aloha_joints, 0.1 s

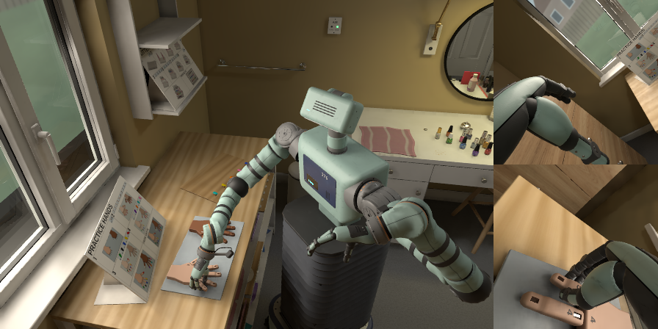R joints 50 20 -44 79 47 -75 50, 570 -27 810, 0 0 -100, 91 41 0, 11, tips 12 26 104, 18 49 106, 3 50 105. L joints -3 83 62 123 131 -90 37, 355 364 1250, 38 -18 -91, -82 38 -42, 81, tips 13 10 103, 18 -89 104, 3 -90 105. Torso joints 253. Base. Camera 783 802 1930, -37 -73 -58, -88 47 -3
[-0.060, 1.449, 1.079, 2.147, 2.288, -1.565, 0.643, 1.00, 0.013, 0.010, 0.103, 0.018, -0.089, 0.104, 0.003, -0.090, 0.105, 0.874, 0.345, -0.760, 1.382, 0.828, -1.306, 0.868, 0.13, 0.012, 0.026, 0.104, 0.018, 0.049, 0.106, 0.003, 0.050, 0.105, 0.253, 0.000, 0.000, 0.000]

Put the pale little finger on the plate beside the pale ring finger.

[-0.059, 1.450, 1.077, 2.147, 2.287, -1.564, 0.643, 1.00, 0.013, 0.010, 0.103, 0.018, -0.089, 0.104, 0.003, -0.090, 0.105, 0.870, 0.337, -0.760, 1.370, 0.810, -1.305, 0.886, 0.00, 0.014, 0.038, 0.101, 0.017, 0.041, 0.103, 0.003, 0.048, 0.104, 0.253, 0.000, 0.000, 0.000]
